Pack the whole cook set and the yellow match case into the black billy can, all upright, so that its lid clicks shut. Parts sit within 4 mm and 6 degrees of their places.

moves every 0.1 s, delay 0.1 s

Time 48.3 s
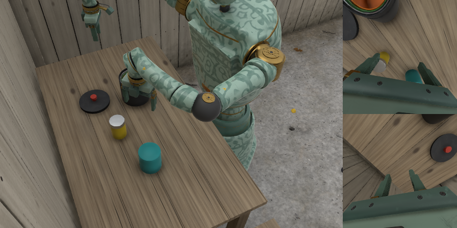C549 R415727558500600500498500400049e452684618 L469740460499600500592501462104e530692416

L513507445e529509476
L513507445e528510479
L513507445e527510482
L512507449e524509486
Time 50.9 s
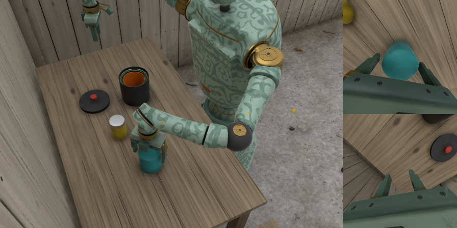C549 R415727558500600500498500400049e452684618 L478759420500600500592500462104e549707404

hold
hold
L500500500500500499469
hold
L500499501500500500500
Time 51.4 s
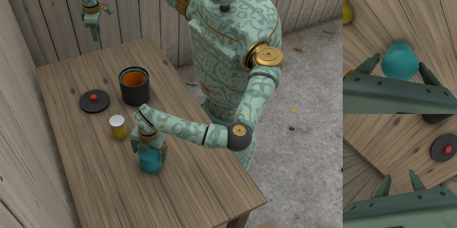C549 R415727558500600500498500400049e452684618 L478759420500600500592500462090e549707404

hold
L501499500
hold
L501499500500500500490
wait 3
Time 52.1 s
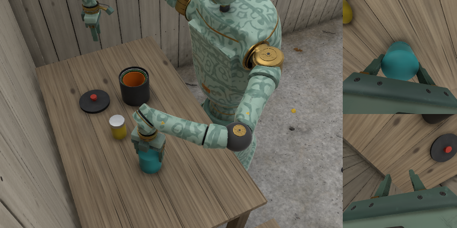C549 R415727558500600500498500400049e452684618 L478759420500600500592500462081e549707404

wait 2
R503499497498500499500 L500494501
R505498493497500498500 L500488502501500501500
R510496486493500495500 L500481504503500502500
R515494478490501493478 L500476507506500503500
R519492472487501490500 L499474512510499505500
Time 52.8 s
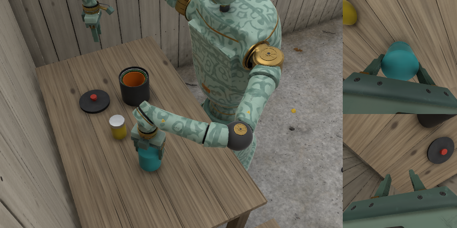C549 R417726555504600495497495400049e452684618 L478755421499600502592502462081e549705404

R521491469485501489500 L499476517513499507500
R522491467484502488500 L498478520515499509500
R523490466484502488500 L497480522516499509500
R523490466484501488500 L497481522517499509500e511511497
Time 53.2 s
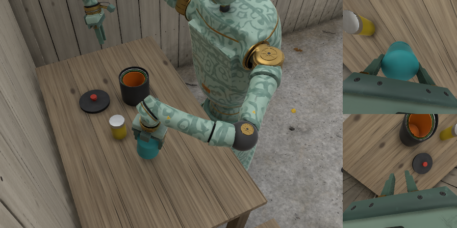C549 R426723540520594473492474404027e450685616 L477743429487597521592520466081e554703401

R522489467483501488500 L498481522517499509500
R522489467483501487500 L498481521517498509500
R522488467484502487500 L498480522518498510500
R522488467484502488500 L498480521517499510500
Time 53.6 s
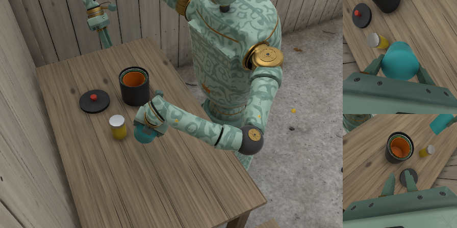C549 R436718526535580452484454412027e449688615 L476735438475586544589539475081e559708400

R522489467483502488500 L498479521517499509500
R521488468483501488500 L498479521517499509500
R521488468484501488500 L498479521517499509500
R521488468484502488500 L498479520517499510500
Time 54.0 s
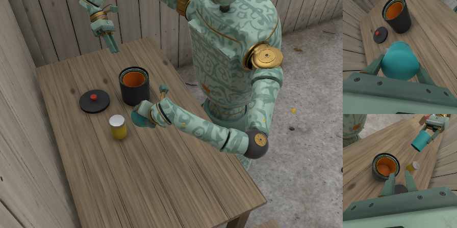C549 R444713512547560435473439425027e448691613 L475727446463569562583555488081e563713400

R521488468484502488500 L499478520517499510500
R521487469483502488500e495522489 L499478520517499509500
R520487469483502488500e495528487 L499478520517499509500
R520488470483502488500e496532485 L498478520517499510500
